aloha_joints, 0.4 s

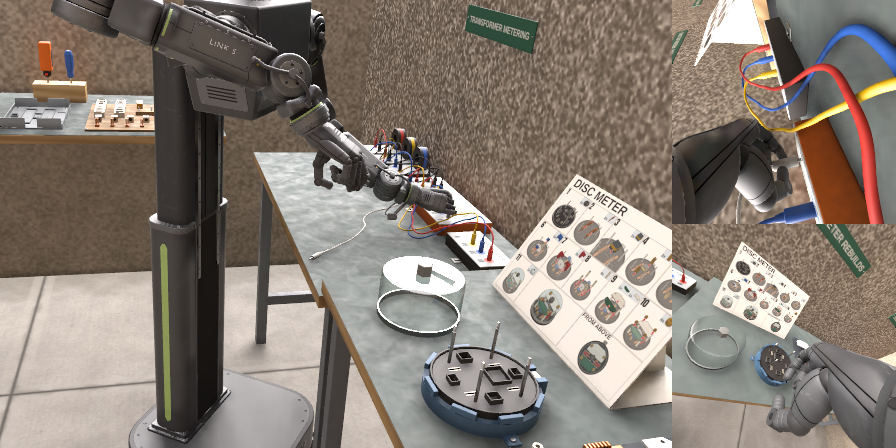R joints 21 112 -32 135 74 -37 39, 395 -343 352, 1 0 -100, 98 17 1, 12, tips 14 22 91, 14 57 92, 5 37 62, -8 34 55, -18 33 50. L joints -11 37 -19 86 -72 -32 52, 472 416 55, 51 74 -45, -86 47 -20, 0, tips 10 -31 89, 15 -48 92, 5 -38 53, -8 -36 47, -18 -35 43. Torso joints 866. Base. Camera 717 -1281 731, -30 87 -40, 93 36 8
[-0.185, 0.638, -0.337, 1.493, -1.253, -0.563, 0.905, 0.00, 0.010, -0.031, 0.089, 0.015, -0.048, 0.092, 0.005, -0.038, 0.053, -0.008, -0.036, 0.047, -0.018, -0.035, 0.043, 0.366, 1.950, -0.554, 2.363, 1.292, -0.646, 0.687, 0.15, 0.014, 0.022, 0.091, 0.014, 0.057, 0.092, 0.005, 0.037, 0.062, -0.008, 0.034, 0.055, -0.018, 0.033, 0.050, 0.866, 0.000, 0.000, 0.000]

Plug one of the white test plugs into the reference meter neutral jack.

[-0.169, 0.618, -0.346, 1.409, -1.412, -0.538, 1.145, 0.00, 0.019, -0.058, 0.068, 0.023, -0.020, 0.067, 0.005, -0.038, 0.053, -0.008, -0.037, 0.047, -0.018, -0.034, 0.044, 0.360, 1.942, -0.541, 2.360, 1.293, -0.659, 0.687, 0.15, 0.014, 0.021, 0.091, 0.015, 0.057, 0.092, 0.005, 0.037, 0.062, -0.008, 0.033, 0.055, -0.018, 0.033, 0.050, 0.865, 0.000, 0.000, 0.000]
